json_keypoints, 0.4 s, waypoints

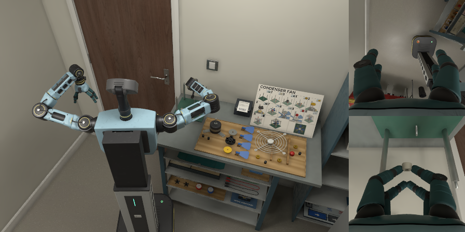R 625 -421 164, 66 -23 -71, 32 95 0, 14, tips 19 -14 131, 19 15 130, -19 6 127, -19 -6 128. L 339 322 314, 0 0 -100, 0 -100 0, 112, tips 19 66 131, 19 -66 131, -19 -66 131, -19 66 131. Base. Camera -1043 -315 1457, 73 3 -69, 1 -100 -4
{"right": {"points": [545.3, -393.9, 249.6, 619.2, -437.2, 164.0, 630.0, -405.4, 163.8], "thumb": [18.5, -14.4, 130.5], "index": [18.6, 15.4, 130.4], "middle": [-18.6, 6.0, 127.5], "ring": [-18.6, -6.2, 127.7]}, "left": {"points": [339.4, 321.9, 433.6, 339.3, 256.2, 313.5, 339.4, 387.9, 313.7], "thumb": [18.6, 66.1, 131.1], "index": [18.6, -66.1, 131.0], "middle": [-18.6, -66.1, 131.0], "ring": [-18.6, 66.1, 131.0]}, "base": [0.0, 0.0, 0.000]}

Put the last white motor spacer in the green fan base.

{"right": {"points": [567.5, -377.7, 175.9, 645.8, -410.9, 90.6, 651.4, -391.4, 90.6], "thumb": [18.5, -6.2, 127.2], "index": [18.6, 0.4, 124.3], "middle": [-18.6, 0.6, 124.8], "ring": [-18.6, -0.7, 124.6]}, "left": {"points": [339.5, 322.0, 433.3, 339.4, 256.3, 313.3, 339.4, 388.0, 313.4]}, "base": [0.1, 0.0, -0.001]}
